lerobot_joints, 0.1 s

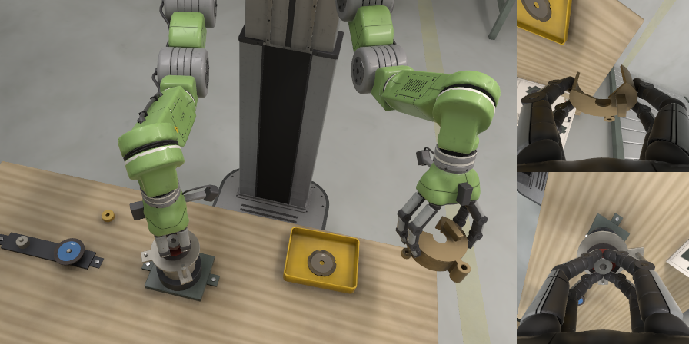R joints -13 19 41 55 115 154 96, 577 -82 138, -1 0 -100, 85 53 0, 0, tips 19 -8 147, 18 8 146, -18 8 146, -18 -7 146. L joints 24 -27 78 75 133 131 44, 483 377 196, 34 15 -93, -43 90 -1, 80, tips 19 49 146, 18 -47 147, -18 -47 146, -18 49 147. Torso joints 783. Base. Camera 941 148 859, -61 -13 -78, -25 97 3
{"right_j1.pos": -13.0, "right_j2.pos": 18.6, "right_j3.pos": 40.9, "right_j4.pos": 55.4, "right_j5.pos": 115.1, "right_j6.pos": 153.8, "right_j7.pos": 95.8, "right_grip.pos": 0, "right_thumb_x.pos": 18.6, "right_thumb_y.pos": -7.8, "right_thumb_z.pos": 146.7, "right_index_x.pos": 18.4, "right_index_y.pos": 8.1, "right_index_z.pos": 145.9, "right_middle_x.pos": -18.4, "right_middle_y.pos": 8.2, "right_middle_z.pos": 145.8, "right_ring_x.pos": -18.4, "right_ring_y.pos": -7.5, "right_ring_z.pos": 145.9, "left_j1.pos": 24.1, "left_j2.pos": -27.3, "left_j3.pos": 78.3, "left_j4.pos": 74.9, "left_j5.pos": 132.5, "left_j6.pos": 130.7, "left_j7.pos": 44.1, "left_grip.pos": 64, "left_thumb_x.pos": 18.5, "left_thumb_y.pos": 48.8, "left_thumb_z.pos": 146.3, "left_index_x.pos": 18.4, "left_index_y.pos": -47.5, "left_index_z.pos": 146.5, "left_middle_x.pos": -18.4, "left_middle_y.pos": -47.4, "left_middle_z.pos": 146.5, "left_ring_x.pos": -18.4, "left_ring_y.pos": 49.3, "left_ring_z.pos": 146.5, "t1.pos": 782.6, "forward.pos": 0.0, "left.pos": 0.0, "turn_left.pos": 0.0}

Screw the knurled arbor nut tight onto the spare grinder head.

{"right_j1.pos": -13.1, "right_j2.pos": 18.4, "right_j3.pos": 40.8, "right_j4.pos": 56.0, "right_j5.pos": 114.8, "right_j6.pos": 154.0, "right_j7.pos": 125.1, "right_grip.pos": 0, "right_thumb_x.pos": 18.0, "right_thumb_y.pos": -2.7, "right_thumb_z.pos": 144.6, "right_index_x.pos": 18.4, "right_index_y.pos": 2.3, "right_index_z.pos": 143.6, "right_middle_x.pos": -18.4, "right_middle_y.pos": 2.1, "right_middle_z.pos": 143.2, "right_ring_x.pos": -18.4, "right_ring_y.pos": -1.6, "right_ring_z.pos": 143.6, "left_j1.pos": 24.1, "left_j2.pos": -27.4, "left_j3.pos": 78.3, "left_j4.pos": 75.0, "left_j5.pos": 132.5, "left_j6.pos": 130.7, "left_j7.pos": 44.0, "left_grip.pos": 52, "left_thumb_x.pos": 17.8, "left_thumb_y.pos": 16.9, "left_thumb_z.pos": 141.2, "left_index_x.pos": 22.4, "left_index_y.pos": 2.5, "left_index_z.pos": 132.5, "left_middle_x.pos": -14.4, "left_middle_y.pos": 2.5, "left_middle_z.pos": 132.5, "left_ring_x.pos": -14.4, "left_ring_y.pos": -3.7, "left_ring_z.pos": 131.5, "t1.pos": 782.9, "forward.pos": -0.1, "left.pos": -0.1, "turn_left.pos": 0.0}
